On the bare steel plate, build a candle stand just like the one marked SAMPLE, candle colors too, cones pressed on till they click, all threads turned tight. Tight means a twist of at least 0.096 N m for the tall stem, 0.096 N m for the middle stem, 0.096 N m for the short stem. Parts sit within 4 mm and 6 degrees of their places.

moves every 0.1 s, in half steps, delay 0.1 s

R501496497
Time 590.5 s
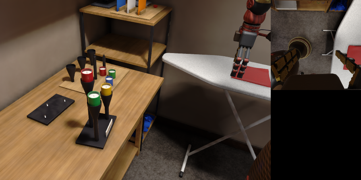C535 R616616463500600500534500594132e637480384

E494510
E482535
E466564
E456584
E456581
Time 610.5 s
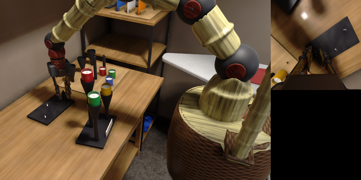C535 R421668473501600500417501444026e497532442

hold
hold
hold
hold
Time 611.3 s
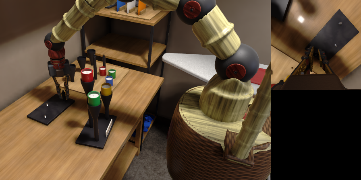C535 R421668473501600499403501476015e497532442

R503496500500622500500
R504496502500622500500
R504496502501620499500
R503496500500620497500
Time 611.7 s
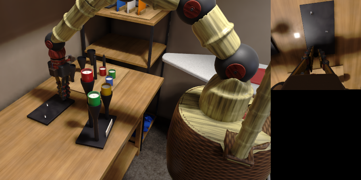C535 R421668473500600499418500557015e497531442

R503496500499620499500
R504496499500620500500
R504496499500620500500
R504496499499620499500
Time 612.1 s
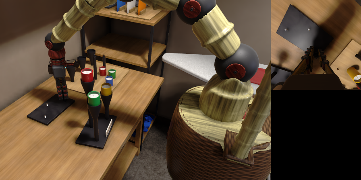C535 R421668473500600500486500599015e497531442

R504496499499622499500
R504496499499622499500
R504496499500620500500
R504496499499620499500
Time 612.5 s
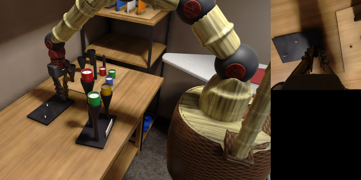C535 R421668473500600500564500577015e497531442

R503496497499620499500
R503496497499620499500
R503496497500620500500
R501496499500622500500
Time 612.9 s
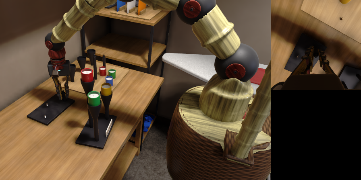C535 R421668473501600500600500505015e497532442

R501496499500622500500
R501496499500620500500
R501496499500620500500
R501496499500620500500
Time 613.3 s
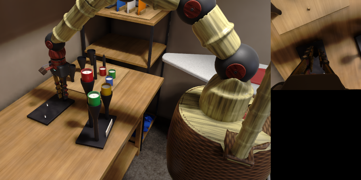C535 R421668473500600500571500429015e497531442

R501496499500620500500
R500494500499614499512
R500494500499580499500
R500494500500542500500
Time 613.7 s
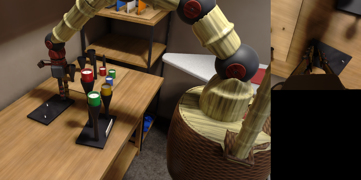C535 R421668473501600500498500400015e497532442

hold
R506498500500504500500
hold
R503498500
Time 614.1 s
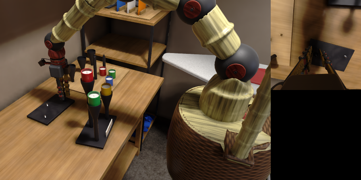C535 R421668473501600500488500401028e497532442

hold
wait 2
R503496500499454501500
R503496500499408501500
R504496502500380500500
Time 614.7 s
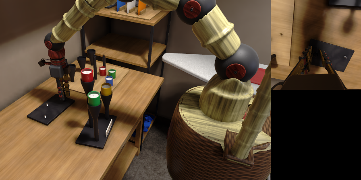C535 R421668473501600500497500400028e497532442

R503496500501380501500
R503496500500380500500
R503496500499380501500
R501496501500380500500
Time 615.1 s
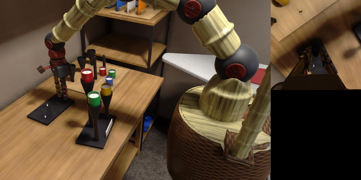C535 R421668473501600500571500430028e497531442

R501498501500380500500
R503496500500380500500
R503496500499378501500
R503496500499380501500
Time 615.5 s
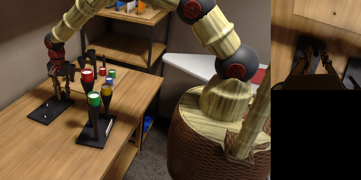C535 R421668473501600500600499506028e497532442

R503498500500380500500
R503498500500380500500
R503496500500380500500
R501496501499380501500
